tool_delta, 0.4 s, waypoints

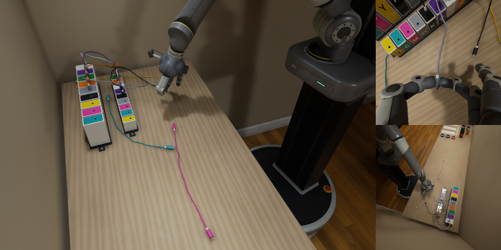R -102 712 932, -30 96 1, 34 9 94, 5, tips 0 -17 157, 30 94 176, 0 11 159, -30 96 176. Base. Camera 813, 0 70 71, 100 0 0

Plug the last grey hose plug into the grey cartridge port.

R527491483506531503495t500520487i500500500m500468476r500500500 B500500500
